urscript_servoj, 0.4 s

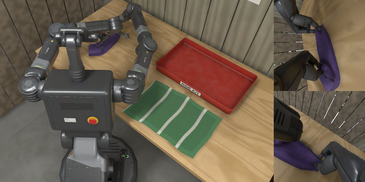R joints 93 16 -60 38 95 -77 -38, 693 -105 816, -18 11 -98, 53 85 0, 1, tips 15 30 124, 18 46 124, 6 45 63, -10 43 56, -22 42 50. L joints 111 -8 -100 64 69 -105 57, 565 -13 834, -25 56 -79, -97 -9 24, 0, tips 15 -36 125, 17 -52 126, 6 -45 63, -10 -43 56, -22 -42 51. Torso joints 145. Base. Camera -640 -263 1968, 60 1 -80, 2 -100 0
servoj([1.6308, 0.2781, -1.0497, 0.6671, 1.6555, -1.3436, -0.6594]) # right
rq_move(253) # right
set_thumb([0.015, 0.030, 0.124]) # right
set_index([0.018, 0.046, 0.124]) # right
set_middle([0.006, 0.045, 0.063]) # right
set_ring([-0.010, 0.043, 0.056]) # right
set_little([-0.022, 0.042, 0.050]) # right
servoj([1.9349, -0.1396, -1.7424, 1.1150, 1.2016, -1.8381, 0.9968]) # left
rq_move(255) # left
set_thumb([0.015, -0.036, 0.125]) # left
set_index([0.017, -0.052, 0.126]) # left
set_middle([0.006, -0.045, 0.063]) # left
set_ring([-0.010, -0.043, 0.056]) # left
set_little([-0.022, -0.042, 0.051]) # left
set_torso([0.145])
set_base([0.000, 0.000, 0.0000])

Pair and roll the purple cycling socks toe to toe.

servoj([1.6244, 0.2787, -1.0497, 0.6683, 1.6553, -1.3396, -0.6636]) # right
rq_move(255) # right
set_thumb([0.018, 0.060, 0.113]) # right
set_index([0.023, 0.020, 0.109]) # right
set_middle([0.006, 0.044, 0.063]) # right
set_ring([-0.011, 0.043, 0.055]) # right
set_little([-0.021, 0.041, 0.051]) # right
servoj([1.9353, -0.1578, -1.7404, 1.0852, 1.2001, -1.8370, 0.9841]) # left
rq_move(187) # left
set_thumb([0.015, -0.018, 0.124]) # left
set_index([0.015, -0.077, 0.125]) # left
set_middle([0.007, -0.044, 0.075]) # left
set_ring([-0.010, -0.040, 0.065]) # left
set_little([-0.021, -0.039, 0.056]) # left
